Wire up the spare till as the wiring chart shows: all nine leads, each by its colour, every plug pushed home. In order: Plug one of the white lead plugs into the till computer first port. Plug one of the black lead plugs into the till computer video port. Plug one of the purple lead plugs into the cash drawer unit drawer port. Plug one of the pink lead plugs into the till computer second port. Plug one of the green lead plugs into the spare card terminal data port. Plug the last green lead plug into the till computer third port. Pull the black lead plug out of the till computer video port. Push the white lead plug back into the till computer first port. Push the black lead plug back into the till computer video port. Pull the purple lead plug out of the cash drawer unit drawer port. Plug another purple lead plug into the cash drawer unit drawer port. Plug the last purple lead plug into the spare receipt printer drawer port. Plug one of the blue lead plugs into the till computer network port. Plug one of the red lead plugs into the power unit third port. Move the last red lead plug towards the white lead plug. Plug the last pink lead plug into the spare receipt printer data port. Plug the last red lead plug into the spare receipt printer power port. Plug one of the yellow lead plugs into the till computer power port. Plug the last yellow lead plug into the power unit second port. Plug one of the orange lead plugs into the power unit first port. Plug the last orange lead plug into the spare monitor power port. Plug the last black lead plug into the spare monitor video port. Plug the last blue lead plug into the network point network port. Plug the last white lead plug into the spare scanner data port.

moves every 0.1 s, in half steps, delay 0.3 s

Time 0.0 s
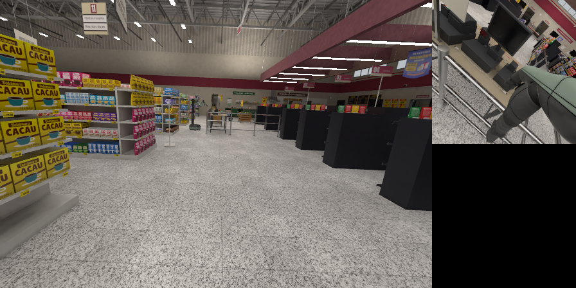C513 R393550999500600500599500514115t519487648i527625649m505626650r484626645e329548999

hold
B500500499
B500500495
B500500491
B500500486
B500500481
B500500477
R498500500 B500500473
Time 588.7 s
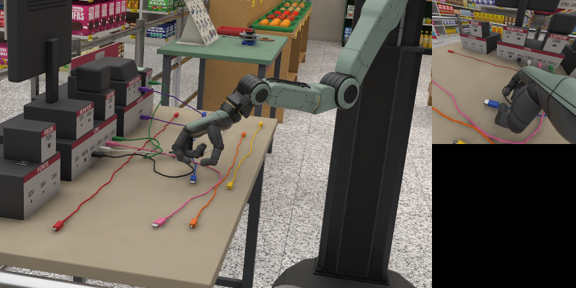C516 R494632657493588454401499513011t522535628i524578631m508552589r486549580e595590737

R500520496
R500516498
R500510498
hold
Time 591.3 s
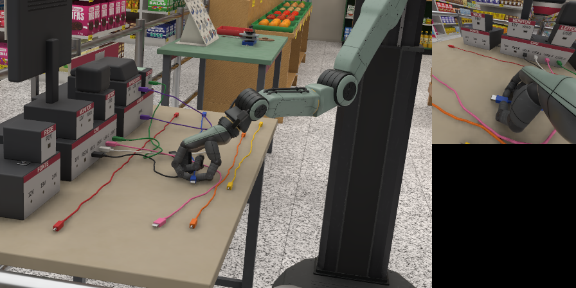C516 R493640651493588454401499513002t523540628i524569631m508553578r486550571e593587733

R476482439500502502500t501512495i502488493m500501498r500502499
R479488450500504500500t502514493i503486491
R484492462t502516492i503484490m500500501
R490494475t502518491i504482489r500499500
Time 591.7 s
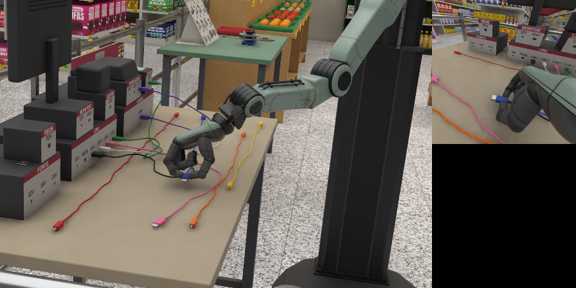C516 R488634638492588454401498514002t523540628i524569631m508554575r486551567e585577723

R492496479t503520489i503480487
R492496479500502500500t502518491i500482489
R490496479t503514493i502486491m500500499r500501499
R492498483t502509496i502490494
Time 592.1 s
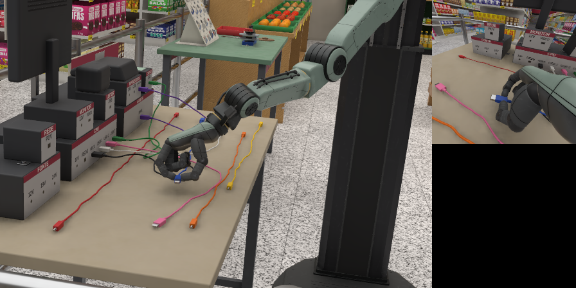C516 R484633629491588454401498516002t523541628i528569631m508554575r486552567e579565714

R497496490e475424467
R502496496t502510495i502489493e479438474
Rt502511495m500500501r500499501e489468485
R502500500t502509496i502491495
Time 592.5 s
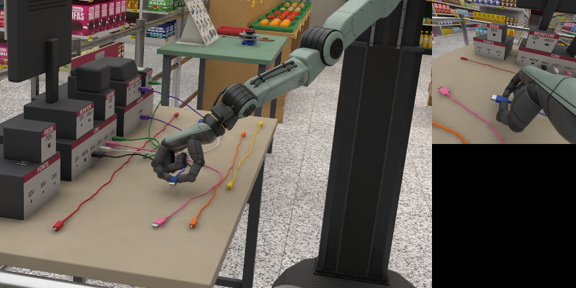C516 R482632624491588454401499516002t523541628i524569631m508554575r486552566e574552707

hold
hold
hold
hold
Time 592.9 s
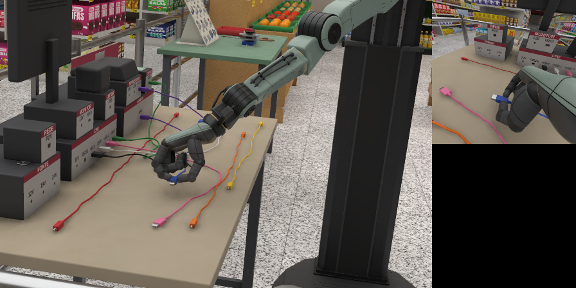C516 R483632624491588454401498516003t523540628i524569631m508554575r486552567e571543703

B502500500
B509500500
B519500500
B529500500
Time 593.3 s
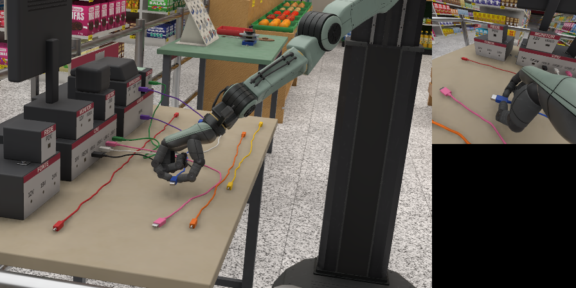C516 R483632624491588454401498516003t523540628i525569631m508554575r486552567e571543703

B537500500
B545500500
B551500499
B555500499
